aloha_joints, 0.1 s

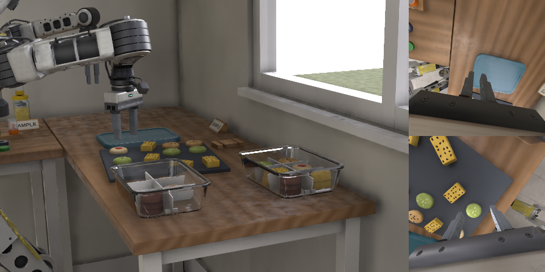R joints 106 43 -110 122 -85 76 -43, 359 -144 886, 0 -1 -100, -87 -49 0, 59. L joints 97 59 -82 107 97 -102 -50, 420 272 982, 0 0 -100, 99 -15 0, 15. Torso joints 353. Base. Camera -290 -1747 1268, 48 85 -22, 87 -49 -3
[1.684, 1.035, -1.431, 1.861, 1.691, -1.780, -0.875, 0.14, 1.845, 0.745, -1.925, 2.128, -1.487, 1.331, -0.744, 0.54, 0.353, 0.000, 0.000, 0.000]

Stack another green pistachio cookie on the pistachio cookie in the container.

[1.684, 1.035, -1.431, 1.862, 1.691, -1.780, -0.874, 0.14, 1.790, 0.620, -1.924, 2.082, -1.525, 1.288, -0.652, 0.54, 0.353, 0.000, 0.000, 0.000]
